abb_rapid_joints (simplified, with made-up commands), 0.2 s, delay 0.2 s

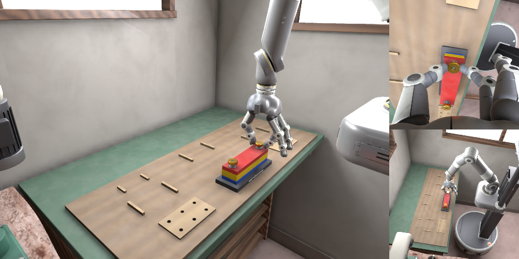R joints -19 34 -26 130 32 27 122, 454 -32 105, 0 0 -100, -98 -20 0, 25, tips 0 -27 175, 30 94 176, 0 22 178, -30 95 176. Torso joints 824. Base. Camera -1 708 516, 67 -62 -40, -68 -73 0
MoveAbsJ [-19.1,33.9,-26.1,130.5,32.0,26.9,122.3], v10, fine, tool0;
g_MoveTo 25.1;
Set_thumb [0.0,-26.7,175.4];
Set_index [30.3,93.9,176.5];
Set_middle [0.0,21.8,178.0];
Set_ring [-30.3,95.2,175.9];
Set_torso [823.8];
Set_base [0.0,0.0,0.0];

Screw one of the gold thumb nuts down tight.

MoveAbsJ [-21.2,34.3,-28.0,130.5,33.4,27.5,126.9], v50, fine, tool0;
g_MoveTo 32.4;
Set_thumb [0.0,-30.1,175.5];
Set_index [30.3,94.0,176.4];
Set_middle [0.0,24.8,177.9];
Set_ring [-30.3,94.9,176.0];
